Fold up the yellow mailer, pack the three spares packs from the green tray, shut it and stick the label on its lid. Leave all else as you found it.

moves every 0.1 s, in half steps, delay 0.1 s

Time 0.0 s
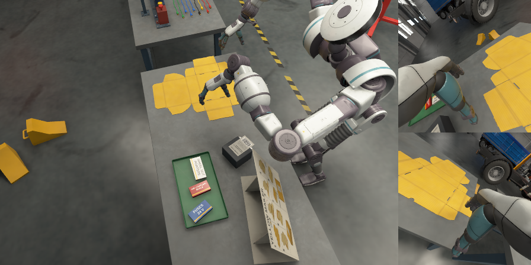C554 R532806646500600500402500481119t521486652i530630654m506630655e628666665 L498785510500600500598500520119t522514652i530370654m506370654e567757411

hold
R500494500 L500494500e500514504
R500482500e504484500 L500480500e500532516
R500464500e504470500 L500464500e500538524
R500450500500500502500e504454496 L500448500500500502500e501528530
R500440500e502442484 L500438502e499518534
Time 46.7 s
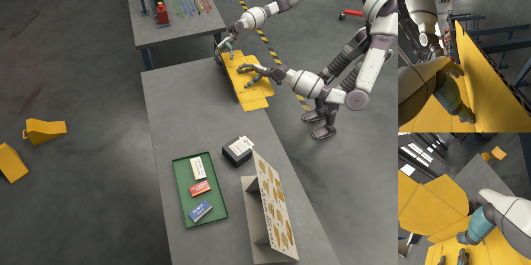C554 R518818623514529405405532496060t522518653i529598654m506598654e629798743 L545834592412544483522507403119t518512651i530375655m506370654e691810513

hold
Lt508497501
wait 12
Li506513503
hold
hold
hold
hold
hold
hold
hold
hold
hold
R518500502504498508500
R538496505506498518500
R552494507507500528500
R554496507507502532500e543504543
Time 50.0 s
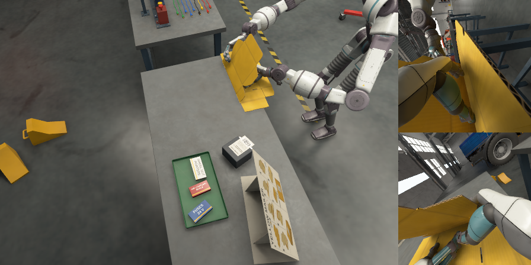C554 R536818626501538407400499499061t522518653i529598654m506600655e644801754 L545834592412544483522507403118t518511651i530375655m506370654e691810513

R512526500500500502500m500495499
R504524500
R504526500 Li505513503
R502522500
Lt508497501
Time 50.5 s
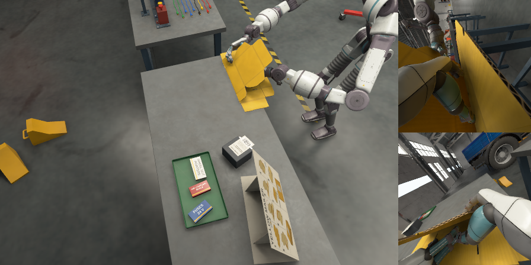C554 R539822627499537407400495499060t522518653i529598654m507599654e648803756 L545834592412544483522507403118t518511651i530375655m506370654e691810513

hold
Rt500499501m498495500
hold
Rm497495499
Lt508497501
Rt500501500m497494499
Rm497494500
Rm497494500
Rm497494500
hold
Rt499501499
Rm497494499
hold
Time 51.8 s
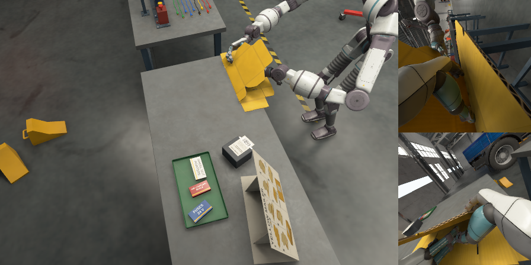C554 R539822627499537407400494499060t521518654i529598654m506599655e648803756 L545834592412544483522507403118t518510652i530375655m506370654e691810513

hold
Rt501499500
Rm497494499
hold
hold
hold
Rm498493499
hold
hold
Rt500500501
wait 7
Rt500500499m499493499
hold
hold
hold
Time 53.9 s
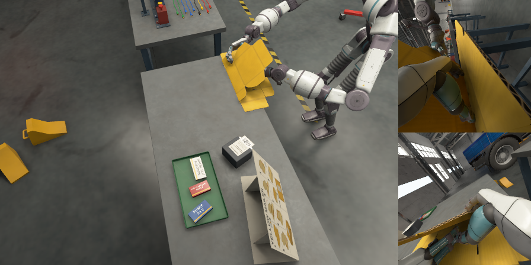C554 R539822627499537407400494499060t521518653i529598654m506599654e648803756 L545834592412544483522507403118t518510652i530375655m506370654e691810513

Rm498493499
hold
hold
Rt501500500
hold
hold
hold
Rt500500501
hold
hold
Rt499501500m497493499
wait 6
Rt500500499
Rm498493499
hold
hold
Rt501499500 Lt508499500
hold
Lt508497501
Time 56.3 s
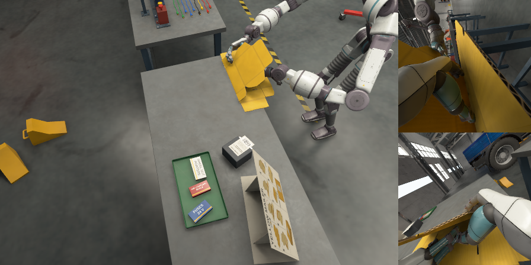C554 R539822627499537407400494499060t521518653i529598654m505598654e648803756 L545834592412544483522507403118t518510652i530375655m506370654e691810513

Rm499492499
Rt500500501 Lt508497501
hold
hold
Rm498493499
hold
hold
hold
hold
Rt499501499
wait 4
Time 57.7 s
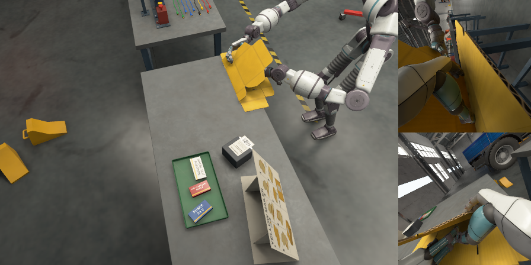C554 R539822627499537407400494499059t521518653i529598654m506598654e648803756 L545834592412544483522507403118t518511651i530375655m506370654e691810513

hold
Rm497493498
hold
Rt500499500
R500518500t500499501m498493499
hold
Rt501500501
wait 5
Rt500500499
R494510498502500492500
R482494496502498488500
R468482493502498482500m499493499
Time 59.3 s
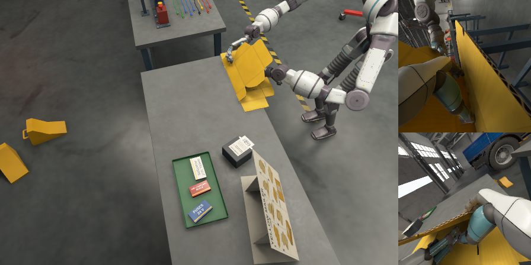C554 R539822627499537407400495499060t522518653i529598654m505598654e648803756 L545834592412544483522507403118t518511651i530375655m506370654e691810513

R454476491500496478500
R446482489499496474500
R438492491497496470500m500500501e436466477
R436504491497498466500m501502501
R430510491495500462500m501504501
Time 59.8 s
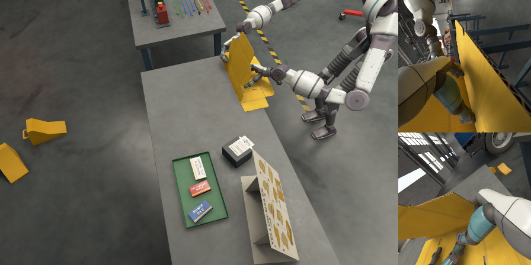C554 R525817624511533406402519495057t522518653i529598654m505593654e633796750 L545834592412544483522507403118t518511651i530375655m506370654e691810513

R442512491495502468500m501505500
R466508493496502482500m501504500
hold
R498504500m500501500
hold
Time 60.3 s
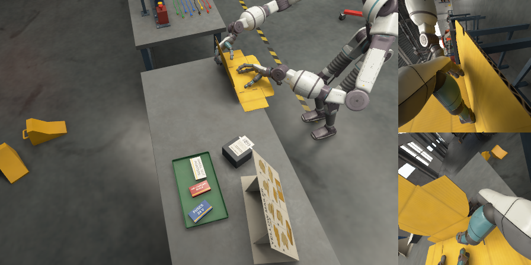C554 R518818623515528405406533495060t522518653i529598654m506598654e627795744 L545834592412544483522507403118t518511651i530375655m506370654e691810513

hold
hold
R496508498
R494510498
R494510498
hold
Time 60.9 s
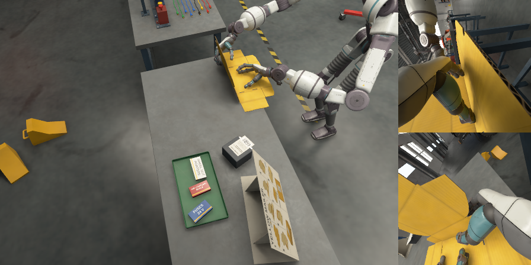C554 R518818623515529405406533495060t522518653i529598654m506598654e627795744 L545834592412544483522507403118t518511651i530375655m506370654e691810513

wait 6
Li504513503
hold
hold
hold
Li505512502
hold
hold
Li505515504
Li505516504
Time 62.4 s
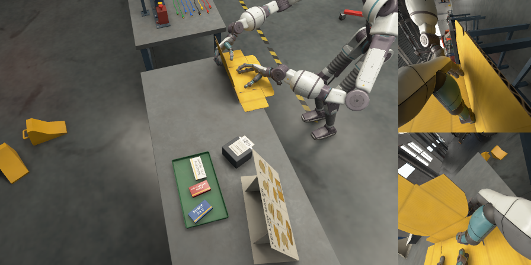C554 R518819623515529405406533495060t522518653i529598654m506598654e627796744 L545834593412544483522507403118t518511651i529375655m506370654e691810513

Li505513503
Li505511502
Li505510502
hold
hold
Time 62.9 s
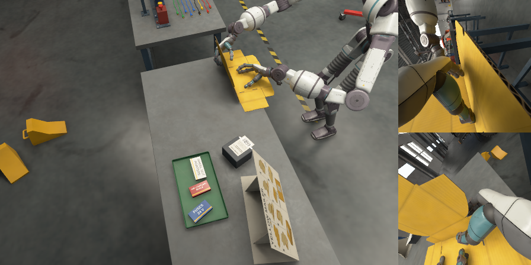C554 R518819623515529405406533495060t522518653i529598654m506598654e627796744 L545834592412544483522507403118t518511651i529376655m506370654e691810513

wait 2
Li505511502
hold
Li505513503
Li505515504
hold
Li506512502
Li506510502
Li506509502
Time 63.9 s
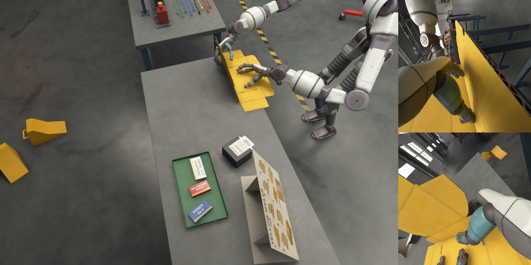C554 R518819623515529405406533495060t522518653i529598654m506598654e627796744 L545834593412544483522507403117t518511651i529377655m506370654e691810513

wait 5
Li506509502
hold
hold
Li506510502
hold
Li506511503
hold
Li506512503
R496504502502500500500t500501500i500499500m500499500 Li506511502
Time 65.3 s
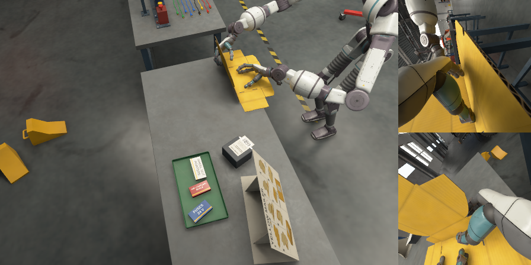C554 R518819623515529405406533495060t522518653i529598654m506598654e627796744 L545834592412544483522507403117t518510651i530376655m506370654e691810513

R492510524516494510500t500502500 Li506510502
R485518550534488523500t500509500i500495500m500497500
R481524568543484529500t500502500i500498500m500498500 Li506511503
R485526570545482529500m500499500e487452540
R511514554534488521500 Li506511502
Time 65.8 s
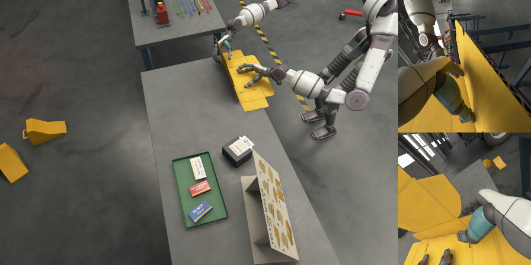C554 R516822632515548414402521494052t522523653i529594654m506596654e626791748 L545834592412544483522507403117t518510651i530376655m506370654e691810513

R543500533516496512500 Li506510502
R568494513502502506500 Li506509502
R574492503498504506500 Li506511502
R572492485498504506500
R567492463498502506500i501499500 Li506511503
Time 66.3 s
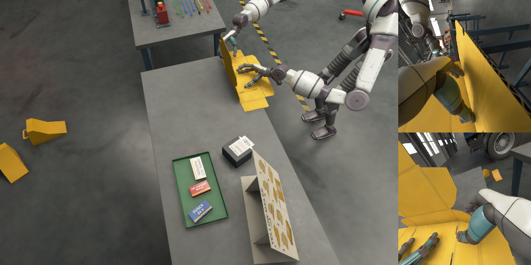C554 R527823641511562422401510494055t521520653i529597655m506596654e633786761 L545834592412544483522507403117t518510651i530376655m506370654e691810513

R549492443500502506500i501498500 Li506511503
R533494429500500504500
R512498422 Li506511502
R492500420500498502500
R479504430 Li506510502
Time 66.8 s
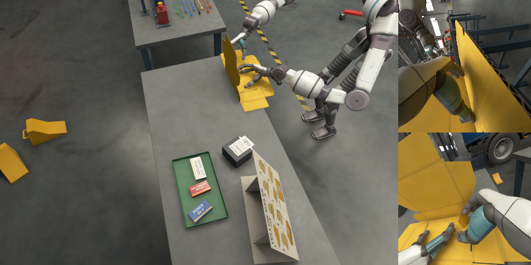C554 R539820627507562422400505495055t521520653i530595655m506596654e637793757 L545834592412544483522507403117t518511651i530376655m506370654e691810513

R475510445 Li506512503
R481510470 Li506511503
R490508486 Li506513503
Li506512503m499496499
Rt500498501i500501500 Lm498495499
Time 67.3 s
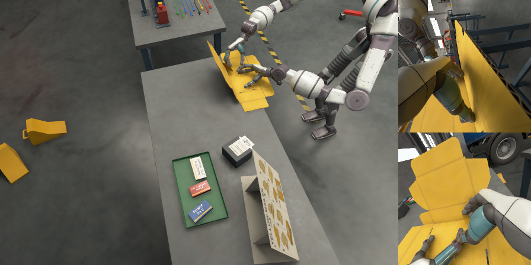C554 R535820616507562422400504494053t521521653i530595655m506596654e632797747 L545834592412544483522507403115t518510651i530376655m507373655e691810513

Lm498494499
Li506511502m498494498
R498510496t501497501 Lm498494498
Re500498500 Li507510502m498493498
Ri499501500 Li507512503
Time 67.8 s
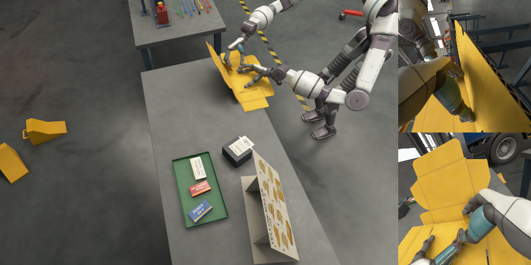C554 R535820616507562422400504494054t521521653i530595655m506596654e631797747 L545834592412544483522507403115t518509652i529375655m507372655e691810513

Rt501497500 Li507514503m497492498
R500510494498500500500t501496500
hold
Li507515504m497492498
hold
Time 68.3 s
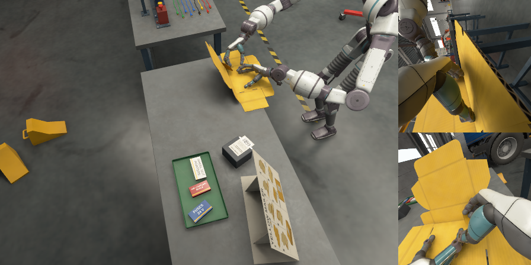C554 R535820616508561421400504493054t521521653i529596654m506596654e631796748 L545834592412544483522507403116t518509652i529375655m506371655e691810513

Rt502496500i501501500 Li507513503
hold
Li507511502
Li507511502
Rt502496501 Lm497493497
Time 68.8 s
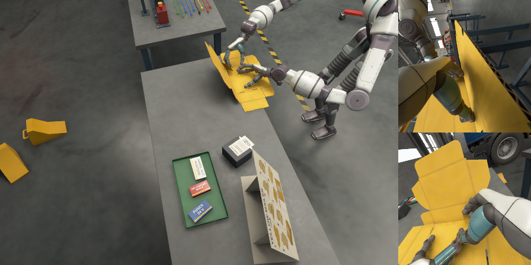C554 R535820617508561421400504493055t521521653i530596654m506596654e631796748 L545834592412544483522507403116t518509651i529375655m506370655e691810513

Li507513503
Ri500500501 Li507512503
Rt502495501 Li507513503
R506510506t501501500i500497500m500497500 Li507515503
R521506536500504500500t500504500i500494499m500495500
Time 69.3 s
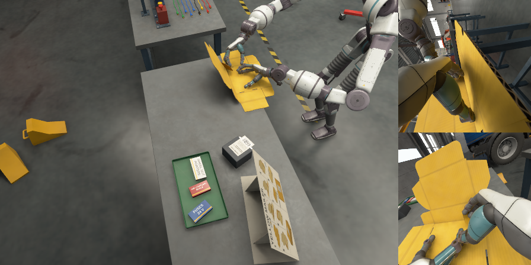C554 R535820617508561421400504493055t521521653i530596655m506596654e631796748 L545834592412543483522507403116t518509651i529375655m506370654e691810513

R527506569t500504500i500493499 Lm498494499
R514508588500504498500t499504500m500496500 Li507512503m499499501
R486512588500498498500t500499500i500501500m500501500 Li507512503m502505502
R457518573498488498500t500506499i500497500m500498500 Lm502506502
R443518551494480502500t501515497i500490498m500495499 Lm502505501
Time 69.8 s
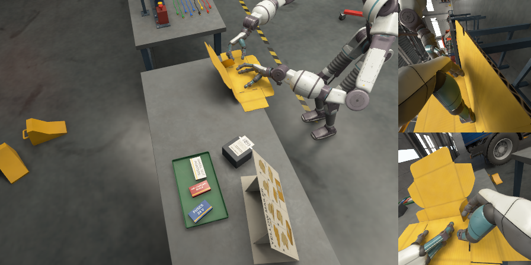C554 R537821634508561422400505494045t522525653i530590654m506591654e637788763 L545833592412544483522507403119t518511651i530377655m504366654e691809513

R443516527490476508500t499500500i500501500m500499500
R454516509490474512500t499496501i500503501m500500501e472502475 Li506511502
R456514501490474514500e483534452
R450516499488470514500e488564422 Li506510502
R446520499486464516500e478570396 Li506512503
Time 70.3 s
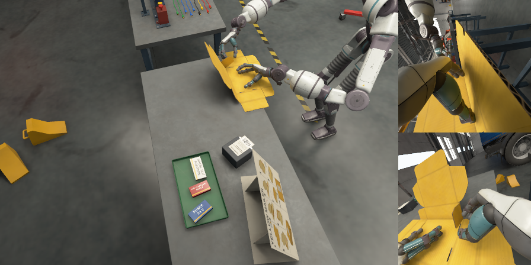C554 R527824640519557420403497475040t521528653i530588655m506589655e632787758 L545833592412544483522508403117t518511651i530377655m506369654e691810513

R444524499484460518500m500500499e458550385
R442518497484462520500e438520383 Li506511502
R446520493484464520500e424494380 Li505510502
R467514467490472514500 Li505509502
R491510438496484508500 Li505510502
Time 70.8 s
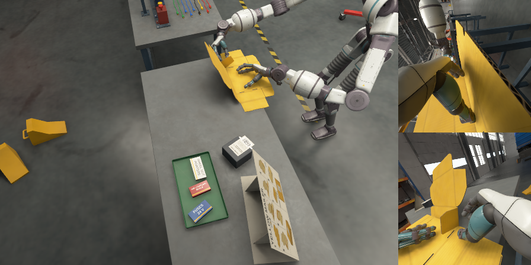C554 R514828640537550422418477447040t521527653i530588655m506588654e620797730 L545833592412544483522508403117t518511651i530377655m506369654e691810513

R513504428 Li505509502
R523498442
R531490471500500500500 Li505510502
R534488495
R528490507
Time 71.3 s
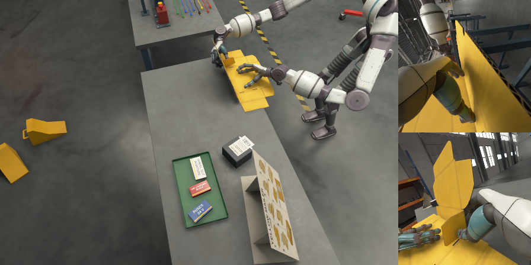C554 R517827626541550424423473442041t521527653i530588655m506588654e618798722 L545834592412544483522507403117t518510651i530376655m506369654e691810513

R520492504
hold
R502502500 Li505511502
R482508502i501496499
R460514509i501495499 L498522494
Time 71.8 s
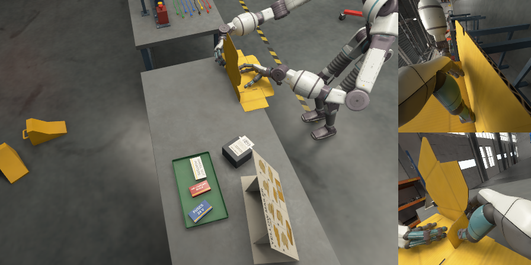C554 R521825628540550423423473442042t521527653i529592655m506588654e622800727 L545834592412544483522507403117t518510651i530376655m506369654e691809513

R449514543e466474483 L498502494
R456510585502500500500i500499500 L496478494496498492500
R480496586512508512500i500501500 L494470490500496478500
R509478552523516526500 L492476486507494462500t502500501
R532468525533520537500 L492484482513492450500t497503500i497489498e434446479
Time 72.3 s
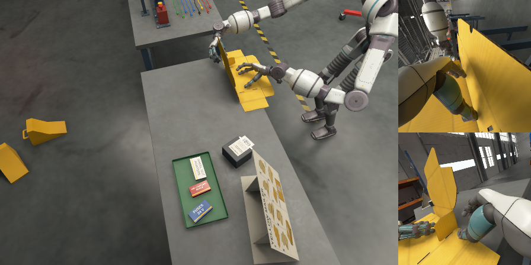C554 R512827642535555425423472443040t521527653i530587654m506588654e620796733 L544830591417552482524506403110t526508652i535387657m506370654e685804509

R538466517537522541500 L490492480515492442500t496504500i496484497e428444487
R536468515539524541500 L486494478517492438500t497504499i496486497e424446495
R534470515537524541500 L484494480517492438500
R530474513527520535500e522438584 L488496484513494450500
R518484506514510520500e509460546 L494498492507498472500
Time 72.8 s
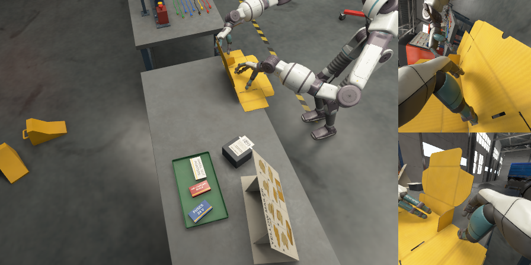C554 R520820647498583444423463448041t521527653i530588654m506588654e631784761 L543829586453587487534504406119t522513652i530371654m506370654e668792508

hold
R502506498
hold
L500500500
hold
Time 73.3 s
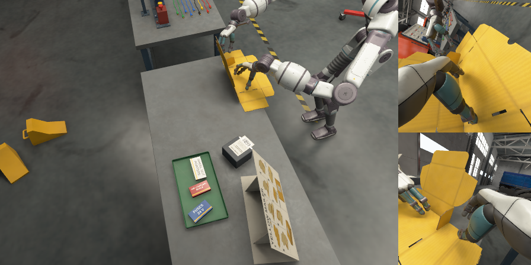C554 R521818647491585447424460448041t521527653i530588654m506588654e632782763 L543829585459591488534503406119t522514651i530371654m506370654e666791508

R502500502 L502500500
R504498502
hold
hold
hold
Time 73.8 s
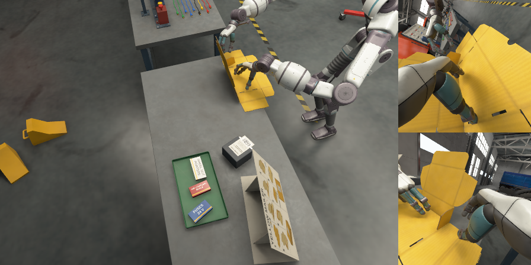C554 R522818648492585447424460448041t521527653i530588654m506588654e632782763 L543829585459591488534503406119t522514651i530371654m506370654e666791508

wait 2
R534502501510504502500e507476526 L498500494504496486500
R568502501520510506500e523470544 L494500488509494472500
R586500504526512509500e535478547 L490496486511494464500
R596502502528514509500e545506533 L492504488509496468500
R604502504532516511500 L492510490509498472500
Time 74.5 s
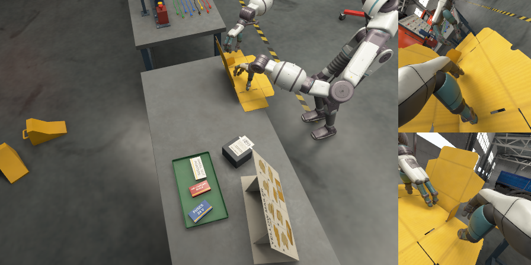C554 R535819648485590460422464448041t521527653i530588654m506588654e636778770 L543830583477597492538502407119t522514651i530371654m506370654e661789510

R612506500528518515500 L494522492506498480500
R608508492518518520500 L496526494502498488500
R604514482505518526500 L500532500
R594518478497516530500e590570494 L502528502
R585522474489516534500e584558494
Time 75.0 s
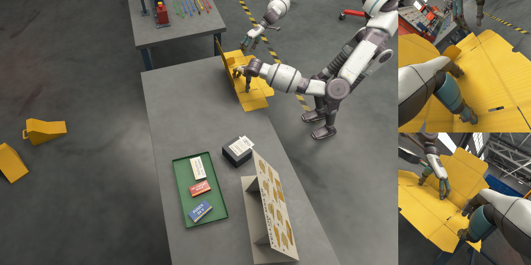C554 R561820647464590476421457455041t521527653i530588654m506588654e653789773 L542833582488599497539502408119t521514651i530371654m505370654e657788513

R575524471487514536500e588558488
R573532467485512534500e611582468
R573536465485510534500e637598447
R571544463485510534500e657600429 Lt502498501i500498500m501498502
R557552465487506532500
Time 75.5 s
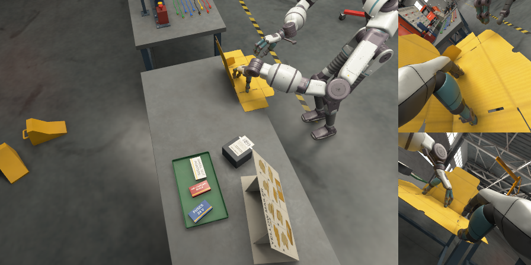C554 R582825638435570470436428472041t521527653i530588654m506588654e687812764 L542833582487599497539502408119t520515651i530371654m505371654e657789513

R543564465489502526500 Li500498499
R535572465492500522500e610552424 Lt503498500m502498501
R531576461492498522500e557532447 Lt503497500i500500501
R531580453492496524500e488514478
R529580449489496526500e448510487 Lt503493502m502498501
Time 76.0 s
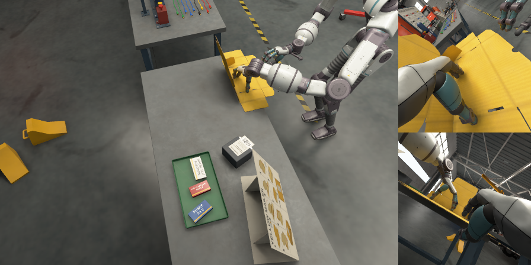C554 R591839629423553465451415478041t521527653i530588654m506588654e709823750 L542833582487599497539502408119t521514651i530369653m506370655e657789513

R505566452492496518500e447516473 Lt504494502
R473546453e459522457
R451516465e467520461
R448492479e475512473 Lm501498500
R462466493502500494500e492506490
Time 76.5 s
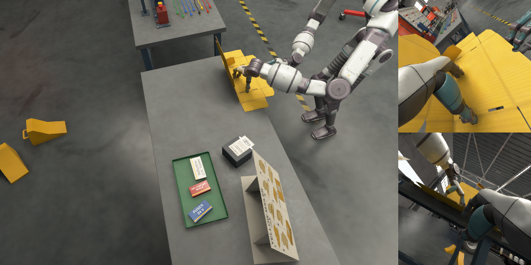C554 R587849618418543462461410482039t521527653i530588654m506586653e697827741 L542833582487599497539502408119t522513651i530371654m506369655e657788513

R476446498504500492500m500502501 L502528502
R484436498506500488500m500504502
R480432498506500484500m500506502e514504492 Lm503500501
R474434495508500480500m500507502e486500496
R466438493510500478500m500508501e456496501 Lt502496501
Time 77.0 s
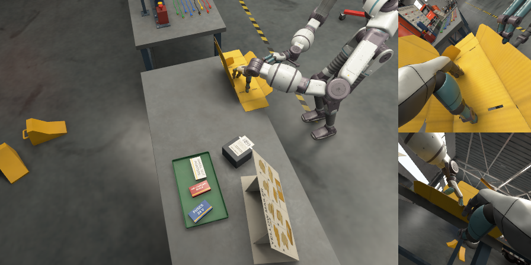C554 R583836618423552464453414479038t521527653i530588654m506584654e699828740 L542833582487599496540501408119t522512651i529371654m505368654e657788513

R456446491513500474500e416488508 Lm504501501
R450454487513498470500m500508501e380478516 Li501499500
R442464485517498464500e350466513
R434476483519498458500e338456501 Li501499500m504502501
R432488483521498456500e344452487
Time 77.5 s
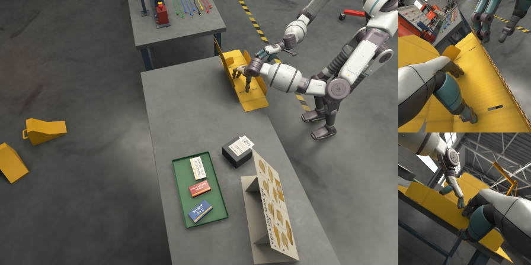C554 R572825615438573471434431469041t521527653i530588654m506589654e677825741 L542833582487599496540501408119t522512652i530370653m505368654e657788513

R438500483521498454500m499504502e362454475
R454512489517498466500e406470476 Lm504503502
R472520493e458486487
R486522500502500494500e490498496
Rm500502501
